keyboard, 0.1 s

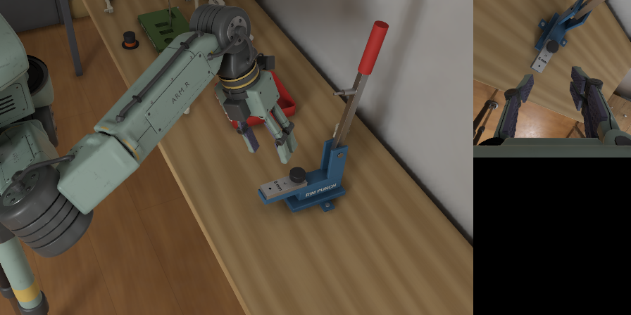R 67 748 767, 34 94 -4, 81 -32 -49, 60. Base. Camera 927, 1 71 70, 100 -1 0

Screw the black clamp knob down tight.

esc
